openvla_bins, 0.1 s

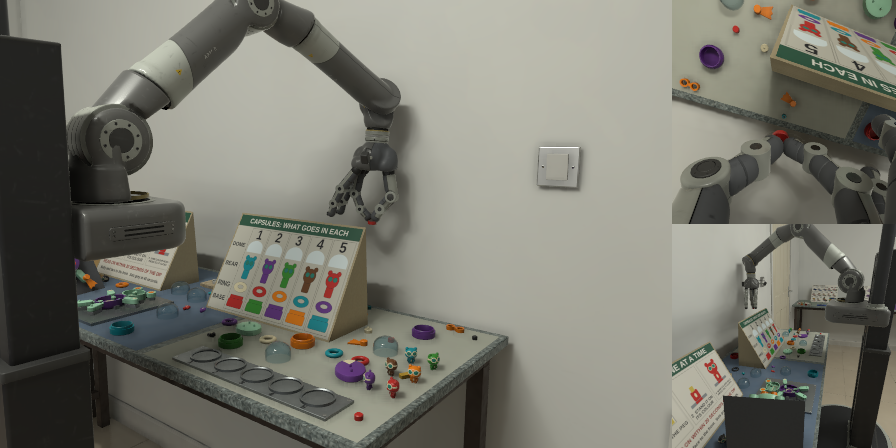R 89 -29 1363, -7 99 14, -92 -11 37, 0, tips 0 -13 176, 30 95 176, 0 8 178, -30 95 176. Base. Camera 441, 1 -99 -15

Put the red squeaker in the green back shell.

116 114 127 128 128 128 0 128 128 128 128 128 128 128 128 128 128 128 128 128 128 128
